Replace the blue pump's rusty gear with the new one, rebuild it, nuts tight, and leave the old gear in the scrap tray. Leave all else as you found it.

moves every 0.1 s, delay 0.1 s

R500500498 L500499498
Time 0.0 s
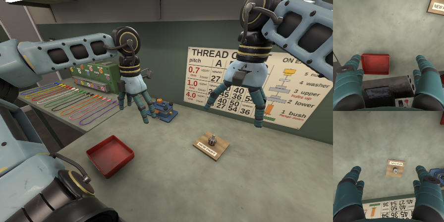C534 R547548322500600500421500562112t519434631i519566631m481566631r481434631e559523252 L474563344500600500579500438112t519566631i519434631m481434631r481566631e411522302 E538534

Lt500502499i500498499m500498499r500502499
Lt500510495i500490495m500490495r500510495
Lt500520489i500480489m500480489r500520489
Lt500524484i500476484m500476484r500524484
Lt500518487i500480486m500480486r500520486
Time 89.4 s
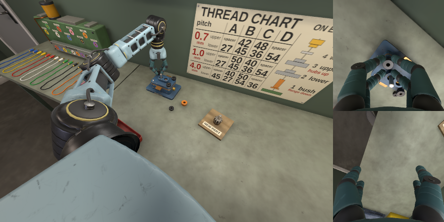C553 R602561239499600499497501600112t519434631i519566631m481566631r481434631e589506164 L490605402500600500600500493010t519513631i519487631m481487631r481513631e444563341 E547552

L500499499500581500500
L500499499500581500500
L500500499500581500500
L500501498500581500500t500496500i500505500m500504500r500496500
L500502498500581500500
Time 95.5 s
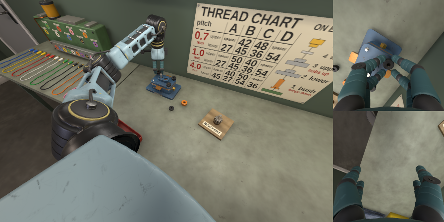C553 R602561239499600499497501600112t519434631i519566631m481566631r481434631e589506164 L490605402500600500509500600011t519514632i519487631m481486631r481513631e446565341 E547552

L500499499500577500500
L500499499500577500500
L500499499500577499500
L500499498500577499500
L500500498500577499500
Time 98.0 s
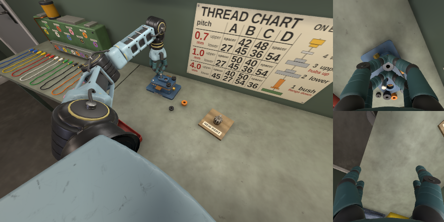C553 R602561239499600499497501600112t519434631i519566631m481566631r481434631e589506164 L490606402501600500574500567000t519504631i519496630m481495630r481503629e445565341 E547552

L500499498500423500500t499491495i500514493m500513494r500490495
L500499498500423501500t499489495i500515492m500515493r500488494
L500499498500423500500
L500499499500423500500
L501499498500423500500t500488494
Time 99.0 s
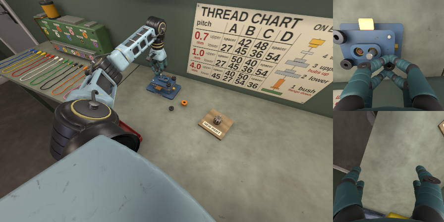C553 R602561239499600499497501600112t519434631i519566631m481566631r481434631e589506164 L491606402500600500409500541000t519506632i519497630m481492632r481501629e446567341 E547552

L498499499500423500500t499495497i500504497m500509495r500499499
L498499499500426500500t499501499i500496500m500502498r500506502e506508499
L499500498500445500500t500506499i500490501m500497499r500511502
Lt500505499m500497499r500514503
Lt500504499i500491501m500499499r500517505
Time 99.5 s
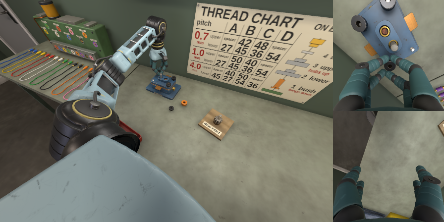C553 R602561239499600499497501600112t519434631i519566631m481566631r481434631e588506163 L490606402500600500414500448005t519512631i519490631m481487632r481503627e448569340 E547552

Li500496501r500517505
Lt500501500i500499500
L500499499r500501500
Lt500499500r500496499
hold
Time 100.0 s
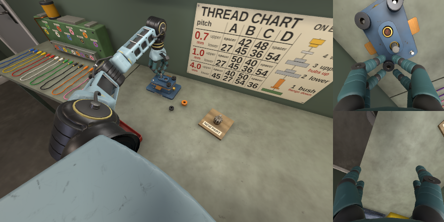C553 R602561239499600499497501600112t519434631i519566631m481566631r481434631e589506164 L490606402500600500416500445011t519514631i519487631m481487631r481516632e448570341 E547552

L499497499
L499494498
L500491498
L500490499
L500490500500509500500t500512500i500489500m500489500r500511500
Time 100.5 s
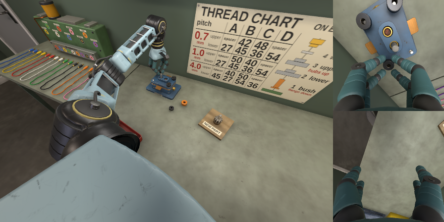C553 R602561239499600499497501600112t519434631i519566631m481566631r481434631e589506164 L490604402500600500416500445010t519513631i519487631m481487631r481514631e448569341 E547552

L501489503500525500500
L502490506500541499500t500509500
L503493508500553499500
L503499509500556500500i500498500m500498500
L503506508501555500500
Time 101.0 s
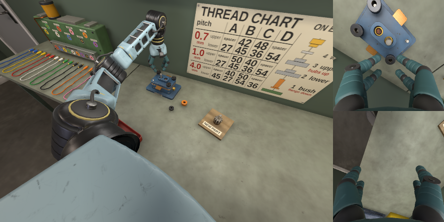C553 R602561239499600499497501600112t519434631i519566631m481566631r481434631e589506164 L491601404500600500400500493032t519524631i519476631m481476631r481524631e451566342 E547552

L502511506501545500500
L501514503501529500500
L500511501t500495500i500505500m500505500r500495500
L500507499
L500503499500501500500i500505500m500505500r500495500
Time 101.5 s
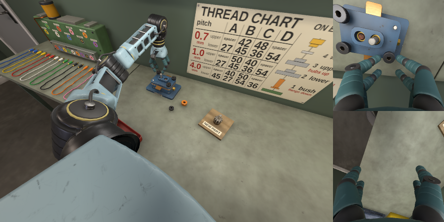C553 R602561239499600499497501600112t519434631i519566631m481566631r481434631e589506164 L492606406500600500405500533026t519521631i519479631m481479631r481522631e452566342 E547552

Lt499500500i500505500m500505500r500495500
Lt500501500i500505500m500505500r500495500
Li500499500m500505500r500495500
Li500499500m500505500r500495500
Lm500505500r500495500
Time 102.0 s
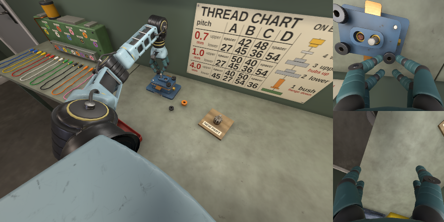C553 R602561239499600499497501600112t519434631i519566631m481566631r481434631e589506164 L492606406500600500405500533025t519522631i519480631m481486631r481515631e452566342 E547552

Lm500505500r500495500
Lm500505500r500495500
Lm500505500r500495500
Lm500505500r500495500
Li500502500m500503500r500497500
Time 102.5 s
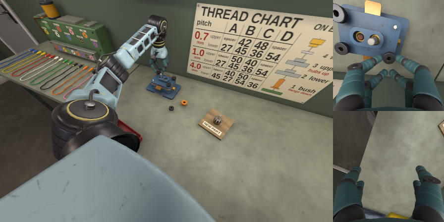C553 R602561239499600499497501600112t519434631i519566631m481566631r481434631e589506164 L492606406500600500405500533025t519522631i519480631m481493631r481508631e452566342 E547552

Lt500494499i500509498m500507497r500493497
Lt500489497i500517494m500514493r500486493
Lt500486495i500521491m500518489r500482489
L499499499500494500500
L497499499500483500500i500521491m500518490r500482490
L495498499500472500500t500489497i500518493m500515493r500485493
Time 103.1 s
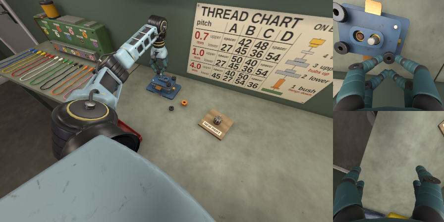C553 R602561239499600499497501600112t519434631i519566631m481566631r481434631e589506164 L492606406500600500404500527020t519519630i519483631m481495630r481505630e452566342 E547552

L494498499500465500500t500493498i500512496m500509496r500491496
L493498499500462500500t500495499i500510497m500508497r500492497
L493499498500462500500t500493498i500512496m500510496r500490496
L493499497500462500500t500492497i500514495m500512494r500488494
L493499497500462500500t501491497i500516494m500513493r500487493
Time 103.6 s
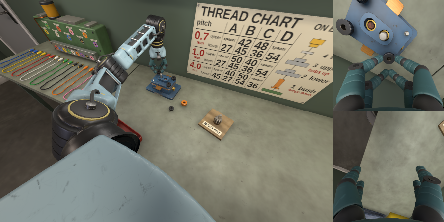C553 R602561239499600499497501600112t519434631i519566631m481566631r481434631e589506164 L490606406500600500401500484021t518519631i519482631m481494631r481506631e451567342 E547552

L495498497500468500500t501491497
L496496498500478500500i500517493m500514493r500486493
L498495498t500490497i500519493m500515492r500485492
Lt500488496i500521492m500517491r500483491
Li500521491m500518490r500482490
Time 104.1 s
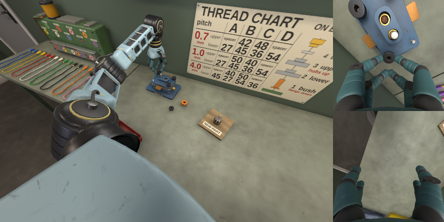C553 R602561239499600499497501600112t519434631i519566631m481566631r481434631e589506164 L488606406500600500412500452020t518519631i519483631m481495631r481506630e450567341 E547552

hold
Lt501489496i499518492m500515492r500485492
Lt501493498i499511496m500509496r500491496
Lt500495499i499509497m500508497r500493497
Li499510497
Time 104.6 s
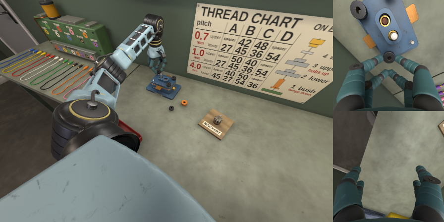C553 R602561239499600499497501600112t519434631i519566631m481566631r481434631e589506164 L488605406500600500413500451021t519520631i519483631m481494631r481506631e450567342 E547552

Li499510496m500508496
L500495498t500494498i499510496
L499491498500504500500
L496486497501521500500
L491483495501542500500
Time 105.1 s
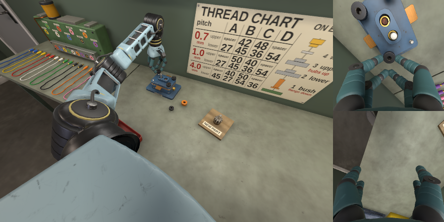C553 R602561239499600499497501600112t519434631i519566631m481566631r481434631e589506164 L488603406500600500410500456021t518520631i519483631m481494631r481506631e450567342 E547552

L485484492501559500500
L479487490500569500500t500492498i499512496m500510495r500490495
L474493488500572500500t500491497i499514495m500512494r500488494
L471498487500574500500t500490497i499516494m500514493r500486493
L469503486500574500500t500489496i499518493m500515492r500485492
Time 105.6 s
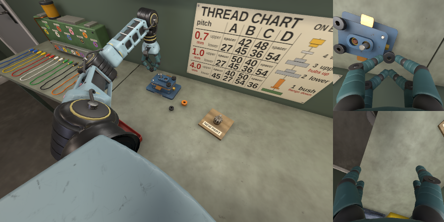C553 R602561239499600499497501600112t519434631i519566631m481566631r481434631e589506164 L481599403501600501405500532020t518519631i519483631m481494631r481506631e442564341 E547552

L468508485500574501500t500488496i499519492m500517491r500483491
L468513485500574501500t500487495i499520491m500518490r500482490
L469519486500574501500i499520491
L471528486499574500500i499520491
L474535488499573500500i499520491
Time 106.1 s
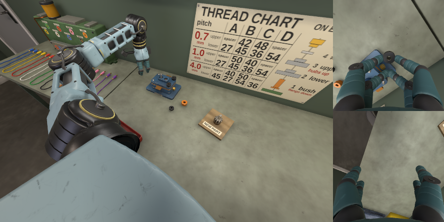C553 R602561239499600499497501600112t519434631i519566631m481566631r481434631e589506164 L469604398500600501476499597020t518519630i519483631m481495630r481505630e428557335 E547552

L480542490500567500500i499520491
L486543493500557500500i499520491
L492539495500539500500i498520491
L495530497500523500500i498520491
L498518498i498520491
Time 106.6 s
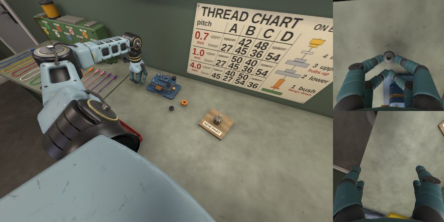C553 R602561239499600499497501600112t519434631i519566631m481566631r481434631e589506164 L462621396500600499554501584020t518519630i519483631m481495630r481505630e423553332 E547552

Lt500491497i499516494m500514493r500487493
L500502498t500497499i500505498m500505498r500495498
Lt500501500i500499500m500499500r500501500
Lt500503500i500497500m500497500r500503500
Lt500505500i500495500m500495500r500505500
